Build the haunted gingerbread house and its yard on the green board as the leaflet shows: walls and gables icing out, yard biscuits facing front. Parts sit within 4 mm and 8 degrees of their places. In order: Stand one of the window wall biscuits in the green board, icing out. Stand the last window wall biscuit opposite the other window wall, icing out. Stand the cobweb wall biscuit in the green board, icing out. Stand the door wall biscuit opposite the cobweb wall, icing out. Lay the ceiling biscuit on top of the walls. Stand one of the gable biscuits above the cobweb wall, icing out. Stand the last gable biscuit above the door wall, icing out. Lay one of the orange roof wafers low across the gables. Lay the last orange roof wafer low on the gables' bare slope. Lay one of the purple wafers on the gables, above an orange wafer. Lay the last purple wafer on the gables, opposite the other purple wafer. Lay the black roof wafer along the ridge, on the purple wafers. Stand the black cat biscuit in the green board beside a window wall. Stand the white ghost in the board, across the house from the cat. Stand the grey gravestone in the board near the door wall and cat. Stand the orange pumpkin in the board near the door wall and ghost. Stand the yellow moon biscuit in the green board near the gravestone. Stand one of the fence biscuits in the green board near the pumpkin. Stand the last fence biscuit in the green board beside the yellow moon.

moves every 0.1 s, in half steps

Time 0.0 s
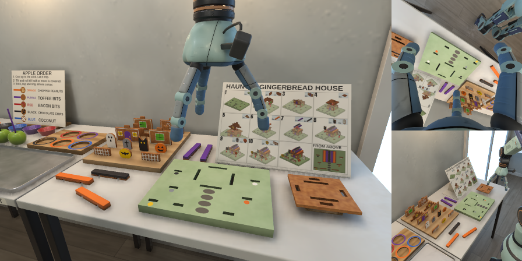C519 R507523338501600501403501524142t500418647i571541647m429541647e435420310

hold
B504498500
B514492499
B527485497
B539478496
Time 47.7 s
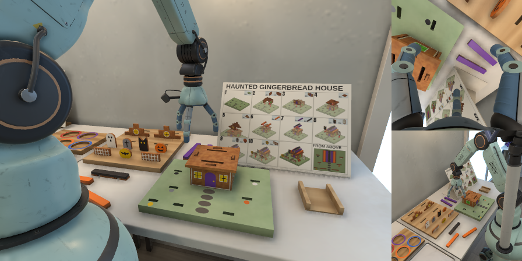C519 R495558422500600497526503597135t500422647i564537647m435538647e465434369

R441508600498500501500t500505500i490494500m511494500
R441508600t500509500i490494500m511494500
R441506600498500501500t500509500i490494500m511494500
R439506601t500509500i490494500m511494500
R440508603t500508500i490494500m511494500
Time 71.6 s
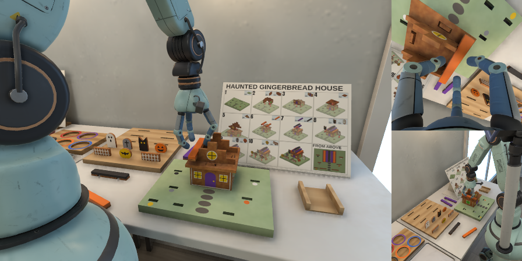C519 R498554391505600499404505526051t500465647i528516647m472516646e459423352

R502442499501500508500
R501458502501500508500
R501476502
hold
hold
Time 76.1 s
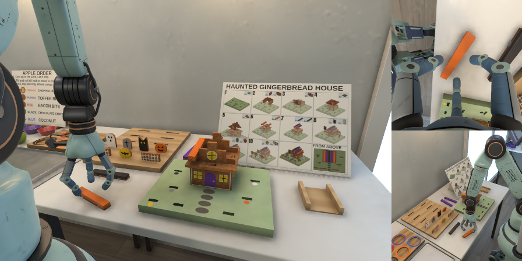C519 R427579373497600495554506584057t500463647i531518647m469518647e435433353

R495530504
R495538504t500512500i489493500m511494500
R498534501t500502500i496498499m503498499
R499522498t500504499i494496498m506497498
R500508500t500502499i498499499m502499499
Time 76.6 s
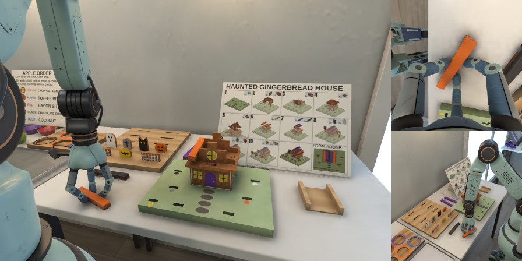C519 R426586374496600494554507584030t500476646i519511646m481511646e434439360

Rt500505499i495497499m505497499
hold
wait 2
R504482500500502500500
R512464501500504500500
R533448505500512500500
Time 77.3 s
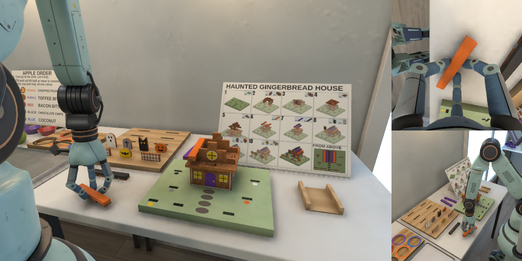C519 R427584374496600495555507583026t500477647i517511646m483511646e435436357

R558440507500522500500
R581442510500530500500
R597446512500534500500
R605450515499538498500i499497499m501497499
R608452516499538498500
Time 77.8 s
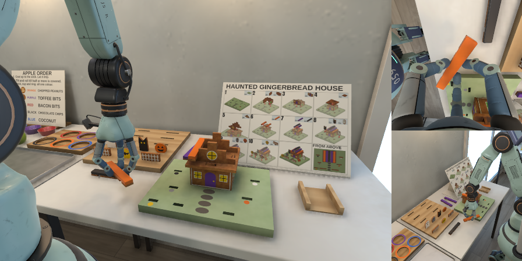C519 R450567377494600496576507565026t500477647i517511646m483511646e447427342

R608456516499538498500
R608454516499538498500i497498499m502498499
R605456515499538498500
R608456516499538498500
R607456514499538498500
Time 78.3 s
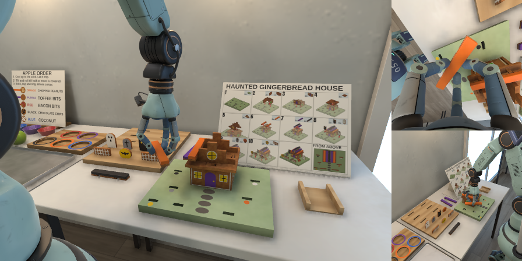C519 R479555381493600498594507534026t500476647i516511646m483510646e455424335

R607454514499538498500
R607454514499538498500
R606456517501538497500
R608458516501540497500
R607464514499538498500
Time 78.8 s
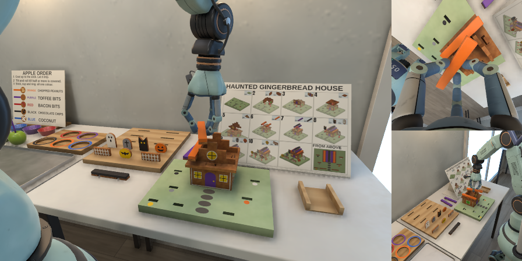C519 R508542385493600501600507498026t500476647i516511646m483510646e464427335

R607488514499538498500
R596518515499534498500
R561554510499522498500
R523580503
R502574499502502499500i499497499
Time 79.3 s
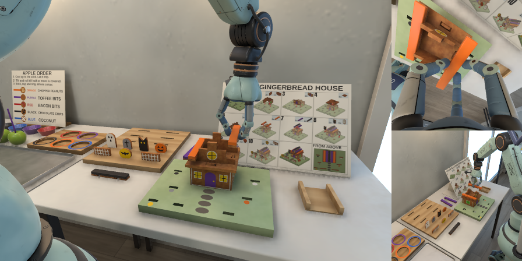C519 R528550387494600502596506474026t500476647i516511646m483510646e478436341

R497552499
R497528499
hold
hold
hold
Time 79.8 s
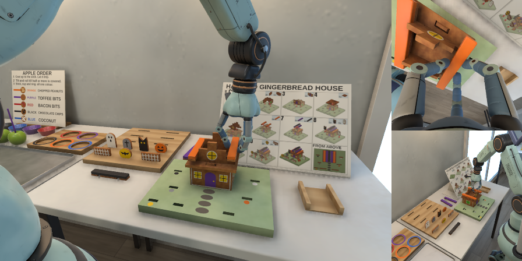C519 R527557387494600503596507474026t500476647i516510646m483511646e480439343

hold
R498500501
R496502500499498498500
R496504500
R496504500
R497506499
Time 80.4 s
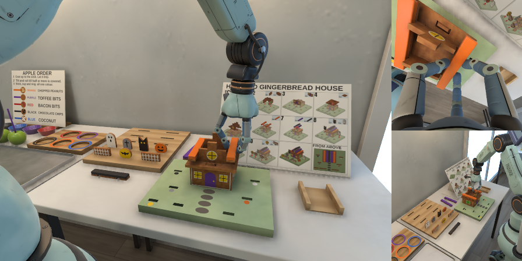C519 R526558387495600502597506475026t500476647i516510646m483511646e480439343

R497508499
R499510498502500499500
R500508500
R500504500
hold
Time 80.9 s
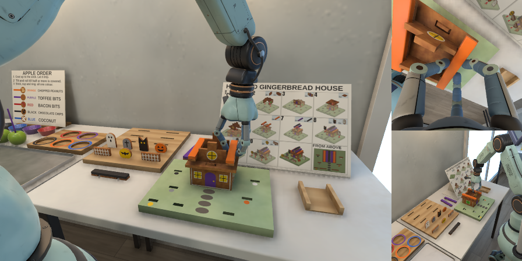C519 R526560387495600503597505475026t500476647i516510646m483511646e480439344

hold
R500502500t500503499i498499499
Rt500501500i499500500m501499500
Rt500499500i501500500m499501500
R500496500t500496500i503501500m497502500
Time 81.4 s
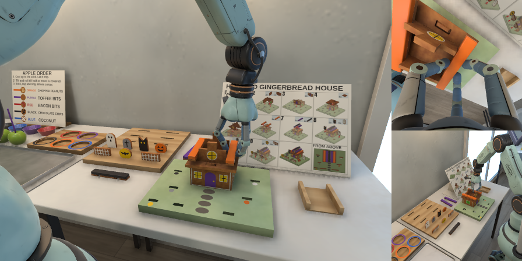C519 R526560387495600503597505475027t500476647i516511646m483511646e480439344

R500482500t500495500i505502500m495503500
R501464502t500486499i515508500m486507500
R498444505500504500500t500490500
R490434513500510500500m490505501
R473436542499526498500
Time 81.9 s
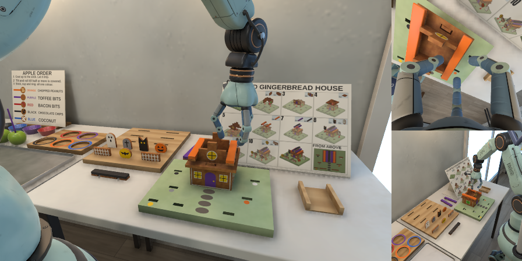C519 R525549388495600503596505472055t500463647i530518646m470518646e476435341

R455450572498544496500
R444482592498558495500i501500501
R439512599499562494500
R437530602500564496500
R436536602498564496500
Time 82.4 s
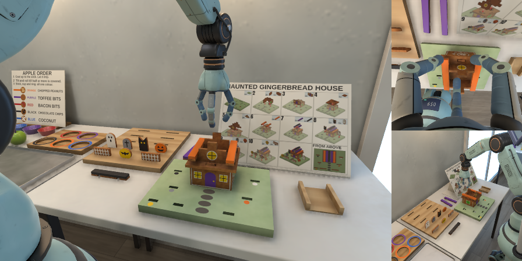C519 R511546412501600503570501428058t500463647i532519647m468519647e469437350

R436540598498564495500
R439546594498562495500
R444562588498556496500
R454578575498548496500
R467592554501536497500
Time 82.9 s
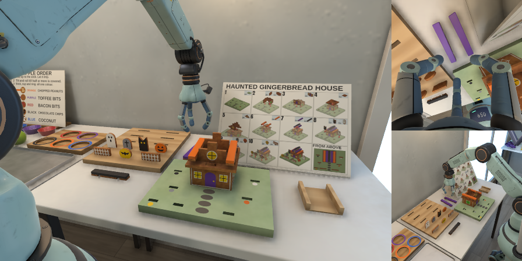C519 R496561436505600498524497403058t500463647i532519647m468519647e464454369

R480594533502522499500
R489576516502512499500
R496554506
R500528500
hold
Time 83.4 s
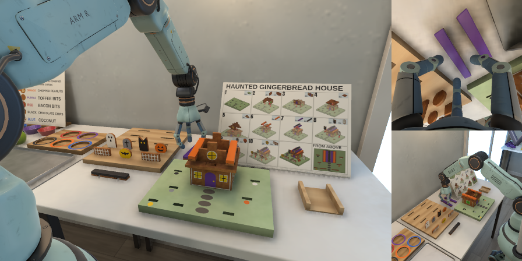C519 R493578441506600497513497401058t500463647i532519647m468519647e465466376

hold
hold
R498514501t500512500i489493500m511493500
R496528502
R496536500t500513500i489493500m511493500
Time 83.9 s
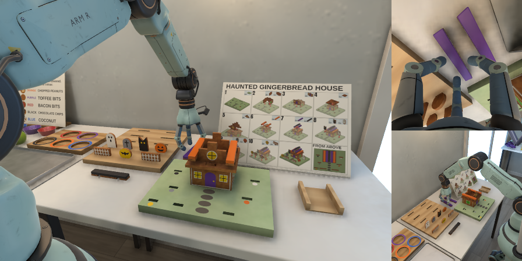C519 R492581441506600498513497401042t500472647i525515647m475515647e465468377

R497532499t500503499i496498499m504498499
R500520500t500505498i494497497m506497497
Rt500502499i497498499m503498499
Rt500505499i494497498m505497498
hold
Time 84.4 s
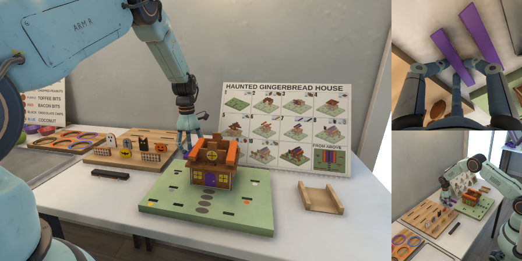C519 R492586441506600498513497401029t500478646i520512646m481510646e465471378

Rm504498499
hold
R500496500i495496498m504500499
R500482500
R499464498
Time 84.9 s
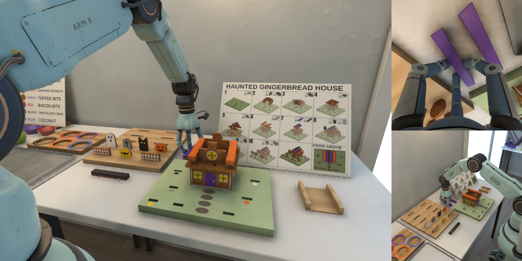C519 R492585441506600498513497401027t500479646i520512646m482509646e465470377

R500440491
R504418483500498500500
R509406466500496500500
R513410444498496501500
R517420425500494500500
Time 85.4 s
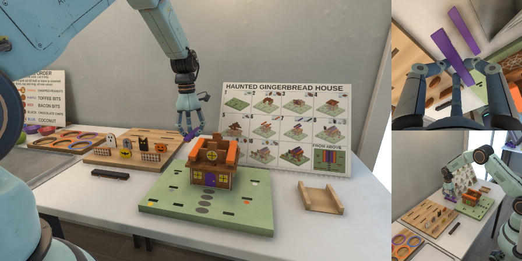C519 R494563434506600498515497401027t500479646i520511646m482509646e464453368

R520436411500494500500
R520450402498494501500
R522458395498492501500
R523464394500492500500
R522468396499492498500
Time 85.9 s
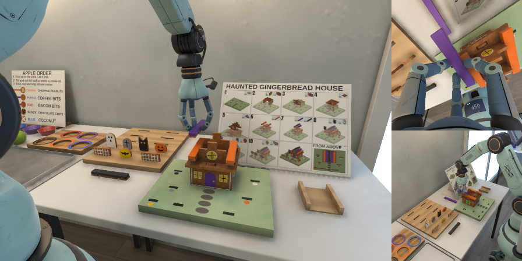C519 R499550407506600500522499402027t500479646i520511646m482509646e462433348

R521482403497492499500
R519498418498494501500
R510518454498496501500m503501499
R504532483
R500526500
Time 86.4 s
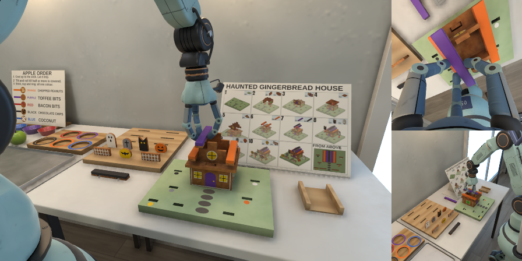C519 R503550390506600500527498404027t500479646i520511646m482510645e462428340

Ri495497498m503499499
hold
hold
R504502498502502499500
R507504497
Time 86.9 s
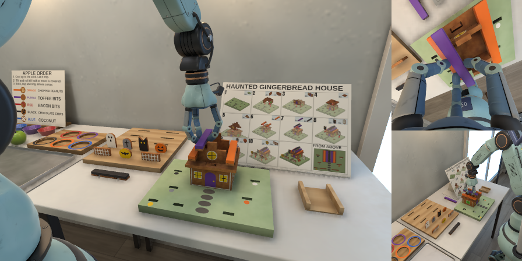C519 R503552390507600499527498404027t500479646i520512646m482509645e463429340

R505508498502502499500
R502510499
R500510500
R500508500
hold
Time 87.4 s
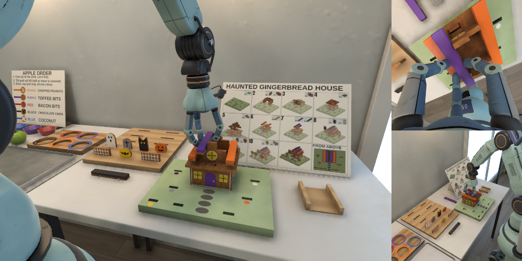C519 R504554390507600500525499403027t500479646i520512646m482509645e463430341

hold
hold
R500502500t500501500i497498500m502500500
Rt500499500i499500500m501500500
Rt500498500i502501500m498501500
R500498500t500496500i504502500m496502500
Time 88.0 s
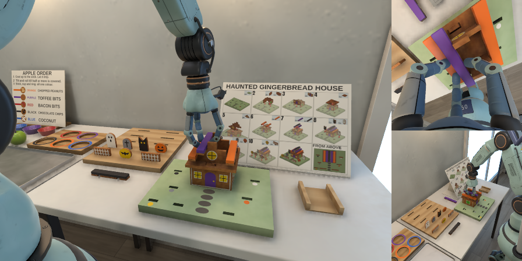C519 R504555390507600500525499403030t500477646i521512647m481509646e464430341

R500482500t500489500i509505499m490507500
R497464503t500486501i511506500m487508501
R487456515499492503500i508505500m490507501
R474460531499482503500
R454488555498468501500
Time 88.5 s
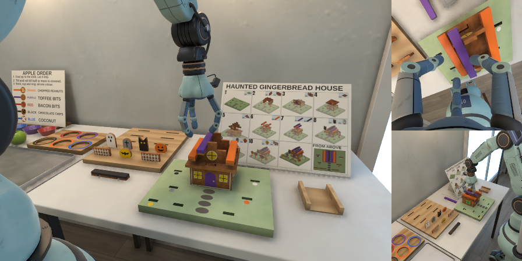C519 R501547393506600500531498405056t500464647i531518647m469518647e460427339

R440520577496456502500
R434544590495448502500
R448552590496444502500
R483558590496440502500
R525558587496440502500
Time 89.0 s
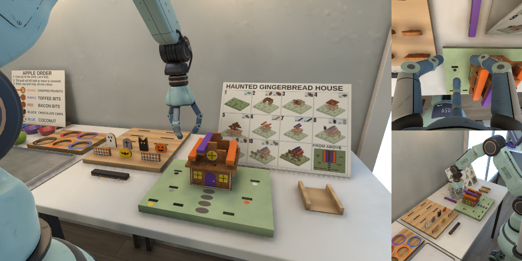C519 R489558418506600498576494435058t500463647i532518647m469518647e460439356

R561556580497444499500
R583556571497448499500
R583558560497454499500
R571560548500462500500
R548558529502476499500
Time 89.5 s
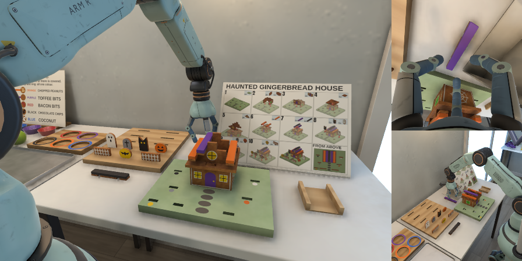C519 R508574434507600497596493472058t500463647i532519647m469518647e471461371

R523546514501488497500
R511526504
hold
hold
hold
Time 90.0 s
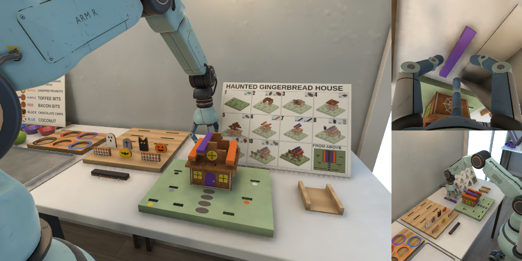C519 R509578435508600498596492475058t500463647i532519647m469518647e473467373

R500514500501502502500t500507500i495497500m505497500
R500528500t500513500i490494500m510494500
R500534500500502500500t500513500i490494500m510494500
R500530500t500506500i490494500m510494500
R499518498t500506500i495497500m505497500
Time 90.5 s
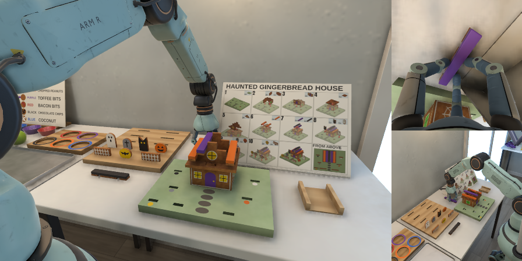C519 R509585436507600498596492473034t500476647i522513647m478512647e474471375

Ri496498500m504498500
Rt500505498i497498498m503498498
Ri496497498m504497498
Rt500506498i495496498m506496498
Rm505496498
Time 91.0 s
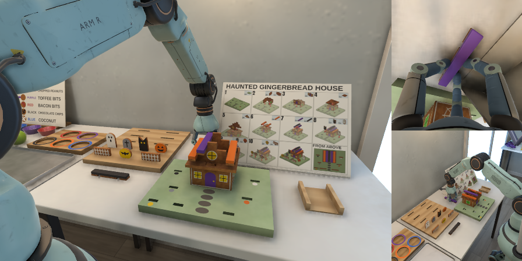C519 R509585435507600498596493473027t500478647i518511646m482511646e474471375

R500498500
R500484500
R500462500
R500434500
R499412498
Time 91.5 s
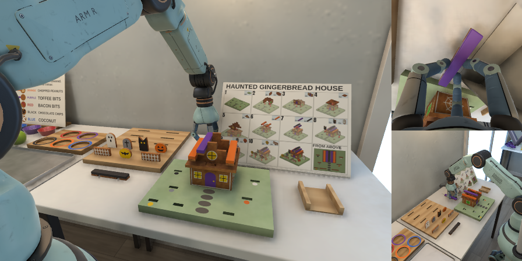C519 R509575435507600498596492474026t500478647i517511646m483511646e473466373

R497394493
R492388486
R485388476501500502500
R476400460500500504500
R462428438501500506500
